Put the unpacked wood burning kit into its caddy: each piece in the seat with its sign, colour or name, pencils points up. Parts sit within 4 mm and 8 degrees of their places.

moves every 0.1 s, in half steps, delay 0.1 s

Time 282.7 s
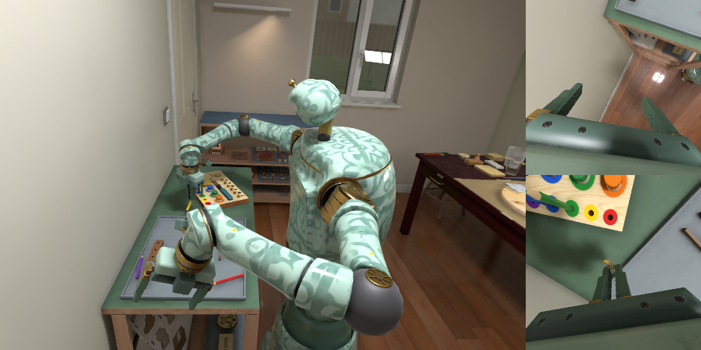C524 R435663543501600509582504442009e485595588 L457631374457590505588540525105e546588339

R523484560532496478500
R523488558532494478500
R523492558531494479500
R522496556529496479500
R518504545525498481500
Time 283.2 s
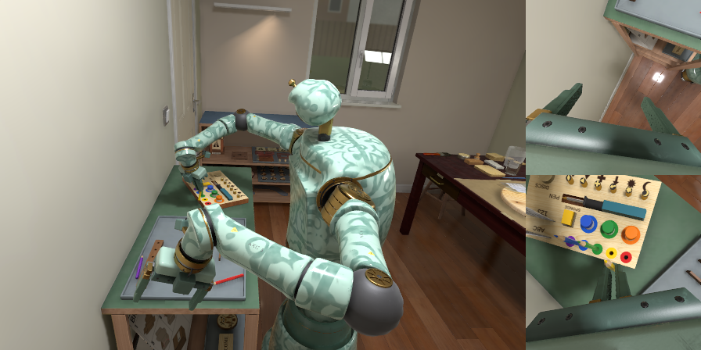C524 R442660559521591537585502447009e483588583 L457631374457590505588540525105e546588339

R511512530520498484500
R506514517514498491500
R505510507509498495500
hold
hold
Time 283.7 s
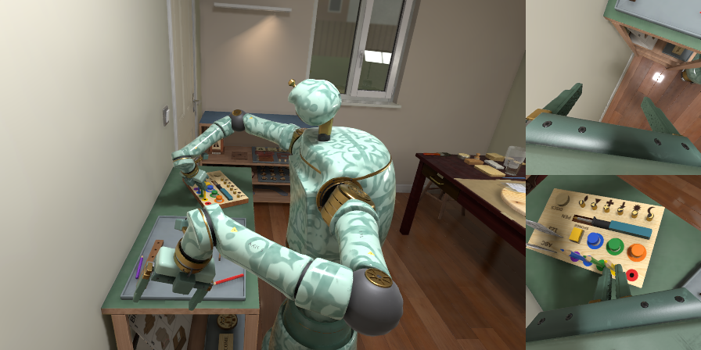C524 R444663565529582549586500449009e479587579 L457631374457590505588540525105e546588339

R500500500
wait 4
R500504500497500499500
R502508499
R503508501
R502506499
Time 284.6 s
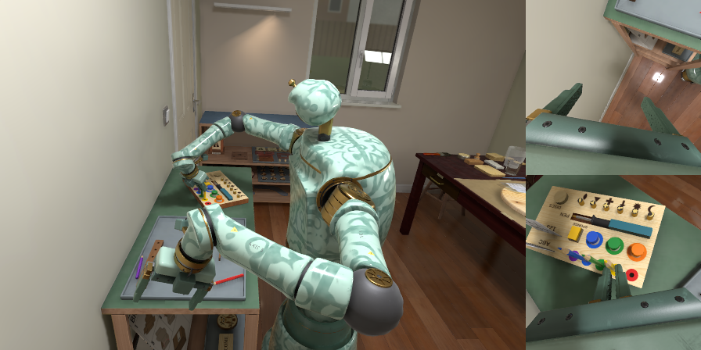C524 R444664565530582548586499449009e479588578 L457631374457590505588540525105e546588339

R500506500
R500506500
hold
hold
hold
R502506499
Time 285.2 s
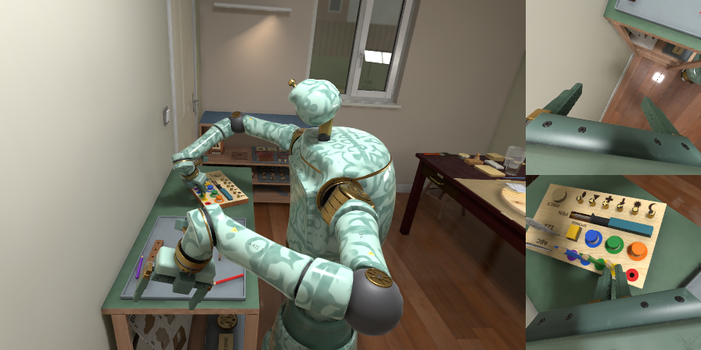C524 R444666565530582548586499449009e479589578 L457631374457590505588540525105e546588339

R502512499
R500514500
R500512500500500500508
R503508501
hold
